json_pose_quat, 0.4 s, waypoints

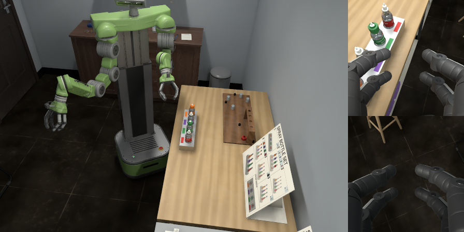R 487 -614 199, 36 -45 -82, -78 -63 1, 25, tips 18 -20 147, 18 20 147, -18 21 147, -18 -21 146. L 471 70 204, 74 -13 -66, -19 -98 -3, 42, tips 18 29 147, 18 -29 147, -18 -29 147, -18 29 147. Base. Camera 1776 -465 1254, -70 30 -65, 38 92 2
{"right": {"position": [0.487, -0.614, 0.199], "rotation": [0.133, 0.861, -0.410, 0.271], "gripper": 0.025, "thumb": [0.018, -0.020, 0.147], "index": [0.018, 0.020, 0.147], "middle": [-0.018, 0.021, 0.147], "ring": [-0.018, -0.021, 0.146]}, "left": {"position": [0.471, 0.070, 0.204], "rotation": [0.027, 0.907, -0.093, 0.410], "gripper": 0.042, "thumb": [0.018, 0.029, 0.147], "index": [0.018, -0.029, 0.147], "middle": [-0.018, -0.029, 0.147], "ring": [-0.018, 0.029, 0.147]}, "base": [0.000, 0.000, 0.000]}

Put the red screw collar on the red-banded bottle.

{"right": {"position": [0.487, -0.613, 0.200], "ring": [-0.018, -0.021, 0.147]}, "left": {"position": [0.568, 0.197, 0.194], "rotation": [-0.030, 0.876, 0.002, 0.481]}}
